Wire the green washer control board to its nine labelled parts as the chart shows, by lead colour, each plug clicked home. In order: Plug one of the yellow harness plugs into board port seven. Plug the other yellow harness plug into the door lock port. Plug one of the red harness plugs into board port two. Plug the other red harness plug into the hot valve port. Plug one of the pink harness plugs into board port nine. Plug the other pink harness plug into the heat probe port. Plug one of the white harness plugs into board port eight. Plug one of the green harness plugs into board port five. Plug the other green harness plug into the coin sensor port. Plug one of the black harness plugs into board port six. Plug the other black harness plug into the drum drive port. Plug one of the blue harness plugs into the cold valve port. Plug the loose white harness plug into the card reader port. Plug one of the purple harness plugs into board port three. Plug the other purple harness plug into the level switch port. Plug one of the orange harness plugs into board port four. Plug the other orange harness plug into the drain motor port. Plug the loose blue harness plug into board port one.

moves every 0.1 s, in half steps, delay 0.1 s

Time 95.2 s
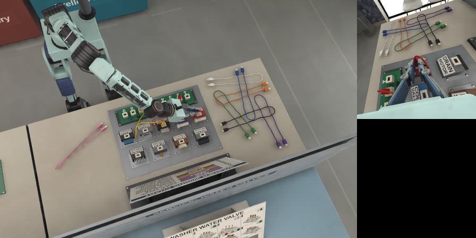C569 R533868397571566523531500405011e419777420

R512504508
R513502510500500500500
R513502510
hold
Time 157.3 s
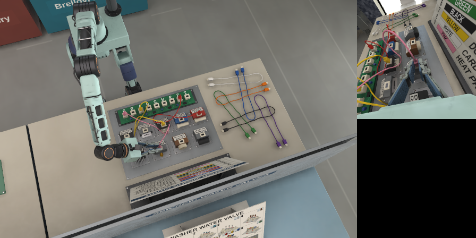C569 R485868352574563525532500405018e418783410

hold
R492494497
R476484493499500503500
R456466487
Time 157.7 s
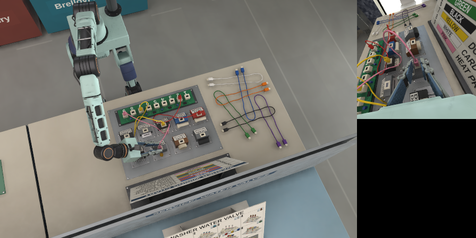C569 R483867351574563525532500405024e418782410

R445446485
R440428489499500503500
R439410503499502507500
R445408528497504519500
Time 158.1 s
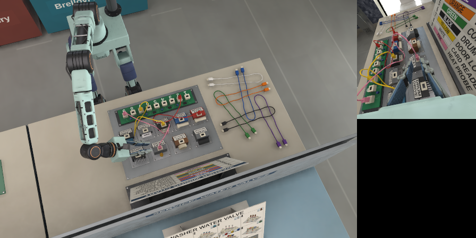C569 R471854349572565524531500405024e413776412

R450420552491508532500
R452438575488510541500
R446448592489512548500
R440460599491512553500
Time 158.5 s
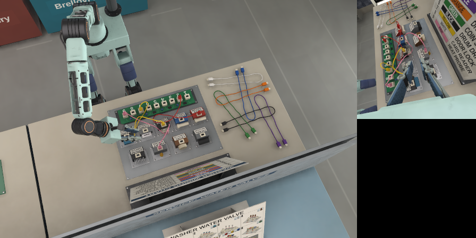C569 R460838361556582513524499403024e414749428

R439470600492512555500
R439478602492512557500
R439486602494512556500
R439494602495514558500
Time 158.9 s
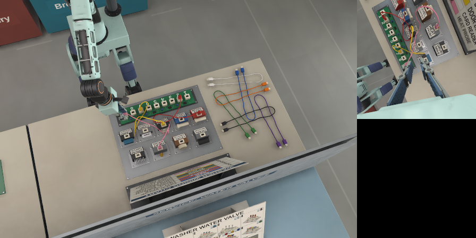C569 R446832383522598502514499401024e419727457

R439502602498514559500
R443508594499514556500
R449516578500512549500
R463522558500508539500
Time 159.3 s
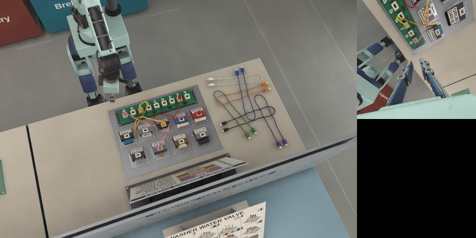C569 R434832403482598499503499400024e418721475

R475524536501504523500
R488520518502502510500
R494510507
hold
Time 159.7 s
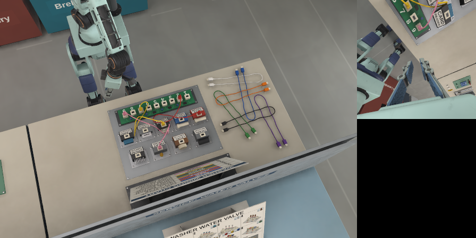C569 R429836410468595499500499400024e420721477

hold
hold
hold
B500502500
B501505500
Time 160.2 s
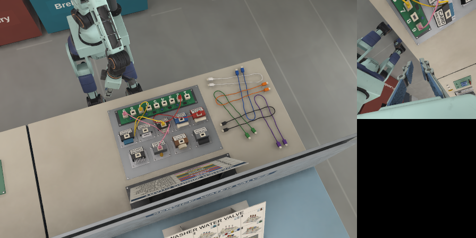C569 R429836410468595500500500400024e420721477

B501508500
B502510500
B502512500
B502514500
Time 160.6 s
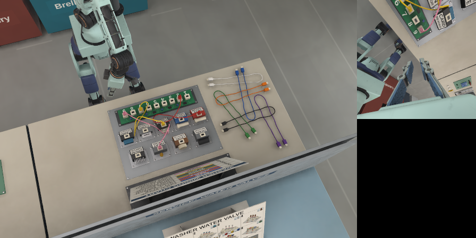C569 R433836411468595500500500400024e423721477

B502517500
B503520500
B504521500
B504523500
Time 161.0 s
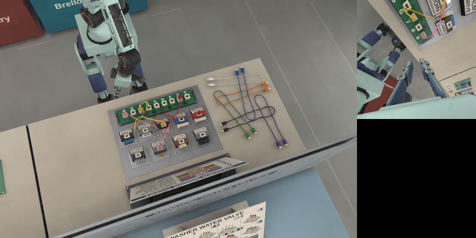C569 R440836412468595500500500400024e431721479

B504525500
B504528499
B504529499
B504531500
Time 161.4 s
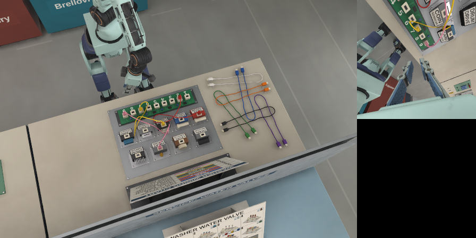C569 R451836414468595500500500400024e441721481

B505532500
B506534500
B506535500
B505536500
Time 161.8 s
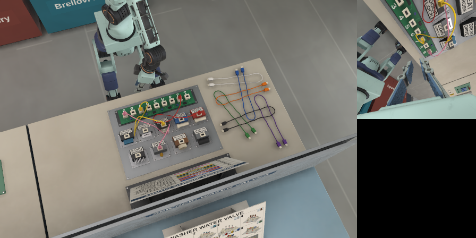C569 R466836417468595500500500400024e455721483

B505537500
R500500500 B506539500
B506540499
B506540499
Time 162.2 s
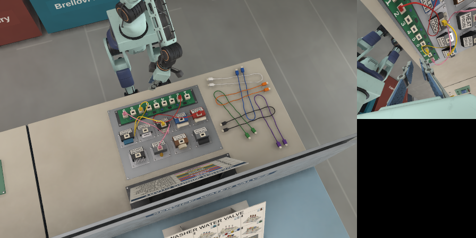C569 R482836420468595500500500400024e471721486

B506540500
B507540500
B507540500
B506540500
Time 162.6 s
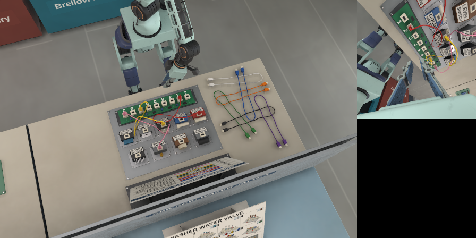C569 R499836423468595500500500400024e489721490

B506541500
B506541499
B506539499
B506538500
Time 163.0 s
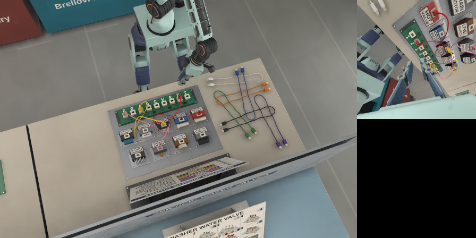C569 R517836427468595500500500400024e506721493

B506538500
B505537500
B505536500
B505534500
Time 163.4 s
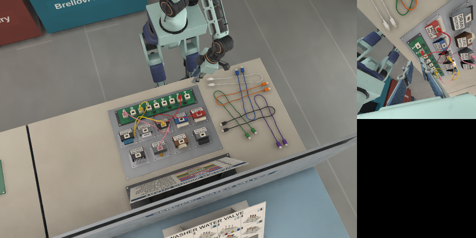C569 R533836430468595500500500400024e522721496

B505533500
B505531500
B505530500
B505528500
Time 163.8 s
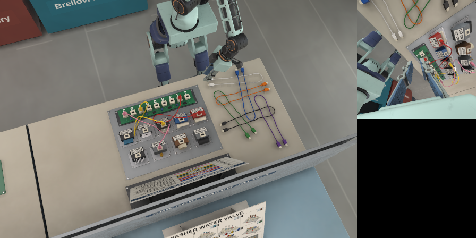C569 R547836433468595500500500400024e537721499

B504526499
B504525499
B503523500
B503520500
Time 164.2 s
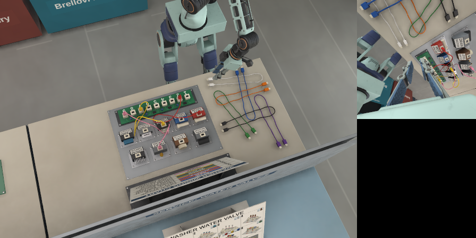C569 R558836434468595500500500400024e548721501

B503517500
B503515500
B502514500
B501511500
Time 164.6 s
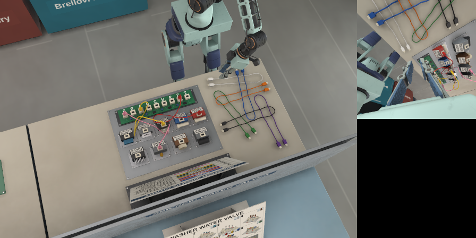C569 R565836436468595500500500400024e556721502

B501509500
B501506500
hold
B500501500
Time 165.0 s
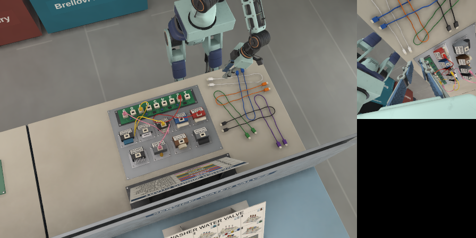C569 R569836437468595500500500400024e560721503

hold
hold
hold
hold
R493502514499498509500
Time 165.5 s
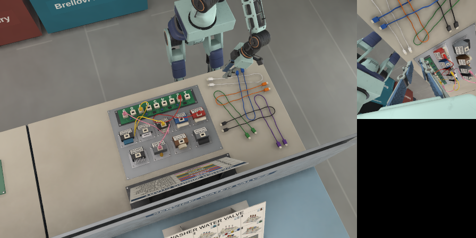C569 R569836437468595500500500400024e560721503

R486510529500494517500
R478534543500490526500
R475562551500490532500
R475586551498490533500
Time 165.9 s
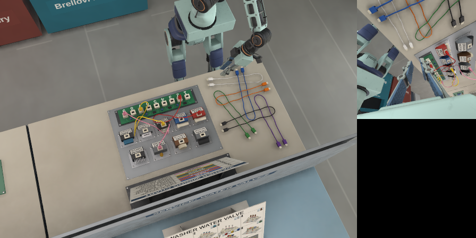C569 R566840442458591498504500400024e563721504

R475598546498490529500
R481596538498492522500
R488586524498494516500
R493570516
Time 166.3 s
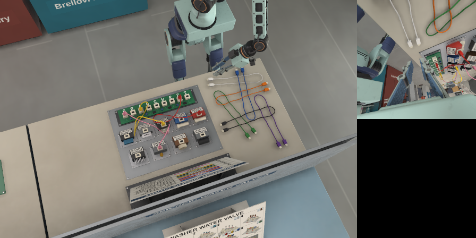C569 R561860452439579493511500401024e581729497

R495556509501498502500
R497538503
R503526501
R503512501
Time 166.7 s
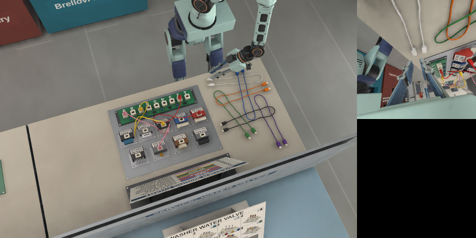C569 R559873454436576492513500401024e593738492

hold
hold
R500500500500500500497
R502504499
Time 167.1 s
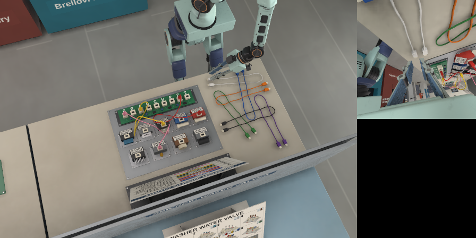C569 R560874454436577492513500401024e594739491

R504508499
R504512500
R504512500
R504510500
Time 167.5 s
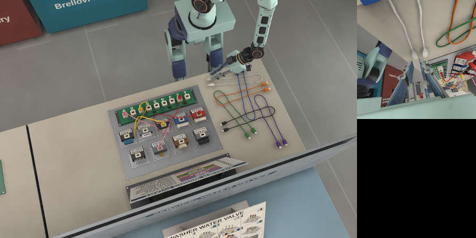C569 R560876454436577492513500401021e595740491

R502510499
R500512500
R500512500
R500510500
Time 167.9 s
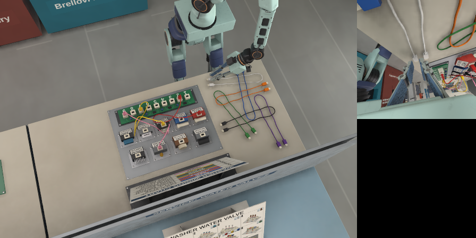C569 R561878454436576492513500401021e597742490

R500510500
R500508500
R500508500
R500506500
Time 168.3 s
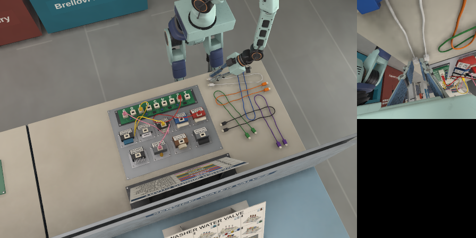C569 R561880454436576492513500401021e598744489

R500506500
R500504500
R500504500
R500504500
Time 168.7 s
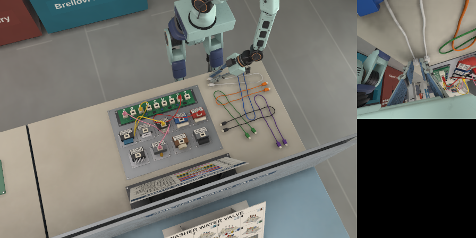C569 R561882454436576492513500401021e599745488

R500506500
R500506500
R500504500
R500500500
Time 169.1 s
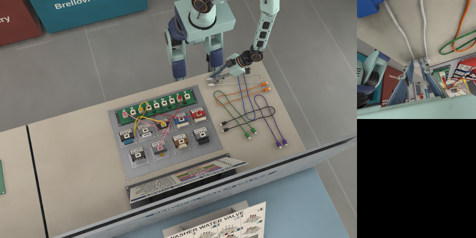C569 R561883454436576492513500401021e600746488

hold
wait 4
R496500500
R491500499
hold
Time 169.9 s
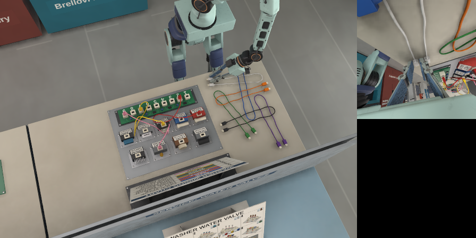C569 R560883454436577492513500401021e600746488

R497500499500498500479
hold
hold
hold
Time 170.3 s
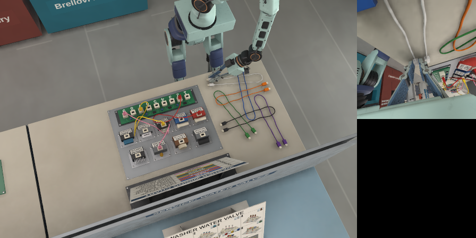C569 R560883454436577491513500401015e600746488

R500496500
R497478499
R495456498499502498500
R482432492500506496500
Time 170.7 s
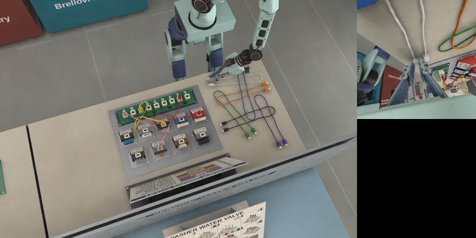C569 R559879454436577491514500401015e598744489

R466416485501510491500
R447412474503518480500
R428412464501528470500
R414424457499534464500
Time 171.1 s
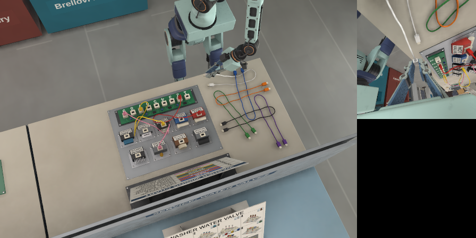C569 R551861449446584498503500400015e579729494

R406436453497534460500
R399448452495536459500
R392458450490538459500
R389468449486538458500
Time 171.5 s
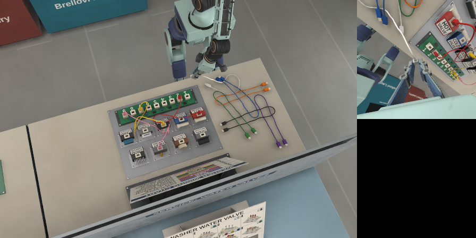C569 R529848440475597507476501403015e554721499

R387474448481540458500
R385484449477540459500
R383490450474540461500
R379498451470542462500
